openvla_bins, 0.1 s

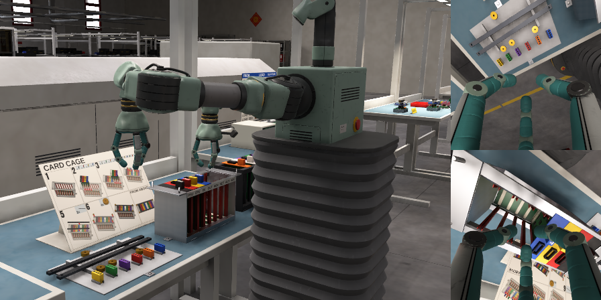R -63 49 1761, -4 98 20, -56 14 -82, 29, tips 0 -23 146, 19 12 146, -19 12 146. L -262 36 1380, -2 98 20, 56 -15 81, 34, tips 0 25 147, 21 -12 147, -22 -12 147. Base. Camera 627, 2 -98 -20

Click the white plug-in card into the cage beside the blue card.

137 125 143 128 128 128 54 128 128 128 128 128 128 128 128 128 128 128 128 128 128 128 61 128 128 128 128 128 128 128 128 128 128 128 128
